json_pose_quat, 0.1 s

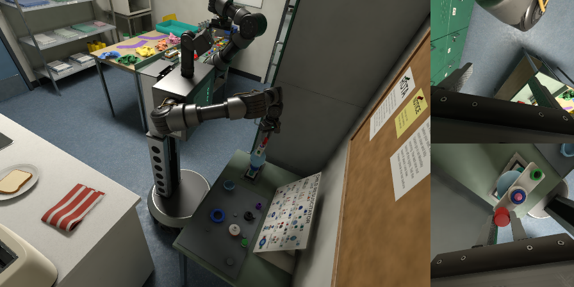R 503 88 991, 0 0 -100, -72 -69 -1, 29. L 75 381 1361, -6 14 -99, -99 -12 4, 110. Base. Camera 484 -893 1807, -19 69 -69, 93 35 9
{"right": {"position": [0.503, 0.088, 0.991], "rotation": [0.003, -0.919, 0.393, -0.001], "gripper": 0.029}, "left": {"position": [0.075, 0.381, 1.361], "rotation": [0.035, -0.744, 0.664, 0.070], "gripper": 0.110}, "base": [0.000, 0.000, 0.000]}

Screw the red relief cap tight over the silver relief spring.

{"right": {"position": [0.503, 0.087, 0.990], "rotation": [0.001, -0.918, 0.396, -0.001], "gripper": 0.044}, "left": {"position": [0.075, 0.380, 1.361]}}
